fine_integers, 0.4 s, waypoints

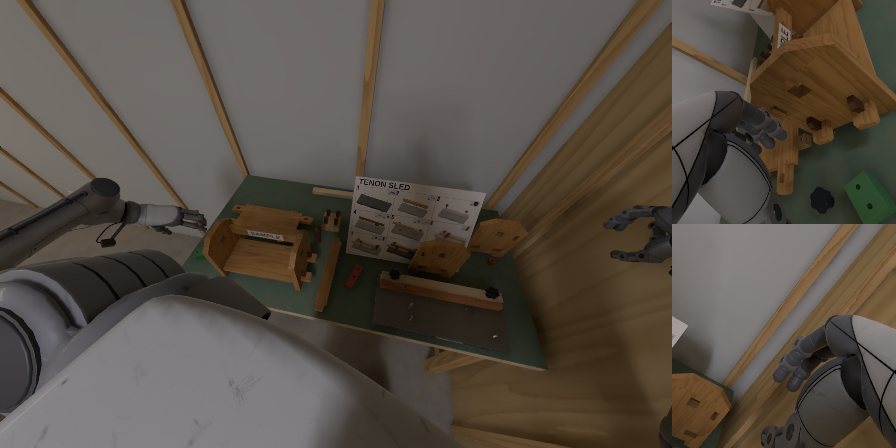R 650 -299 1203, 39 11 -91, 88 24 41, 43, tips 14 21 134, 26 81 135, 7 81 135, -11 43 71. L 222 725 971, 24 20 -95, -74 67 -5, 98, tips 9 6 134, 25 -108 135, 7 -108 135, -11 -108 132. Base. Head 33 51. Camera 115 43 1581, 52 34 -78, 55 -84 0
65039,-29852,120317,17258,22655,4775,4333,1377,2115,13380,2585,8077,13550,700,8060,13514,-1103,4345,7124,22181,72508,97082,-11587,25903,1205,9756,942,559,13370,2519,-10830,13535,695,-10803,13522,-1135,-10845,13176,0,0,0,5771,8946

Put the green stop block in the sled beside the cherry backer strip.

65107,-29791,120295,17269,22660,4781,4324,1373,2083,13457,2595,8114,13548,688,8078,13543,-1102,4351,7066,21195,72554,94524,-11550,25985,1273,9793,947,624,13372,2509,-10749,13540,690,-10860,13519,-1132,-10897,13172,-1,-16,-11,5765,8945
